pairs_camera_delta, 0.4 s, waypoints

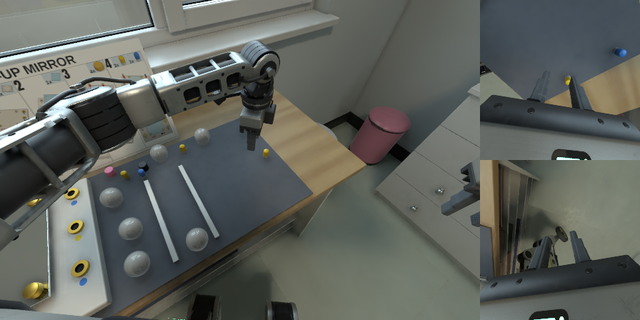R 404 96 374, 0 61 79, 89 36 -28, 36. L 35 -53 554, 0 63 78, 26 -75 61, 36. Base. Head 5 52. Camera 509, 0 -62 -79

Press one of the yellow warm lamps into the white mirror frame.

R: position x=+0 y=+0 z=+0 rotation rx=+0.0 ry=-0.1 rz=+0.0 | L: position x=+41 y=-8 z=+22 rotation rx=+0.5 ry=+0.7 rz=+0.1 | base forward=+0 left=+0 turn_left=+0.0
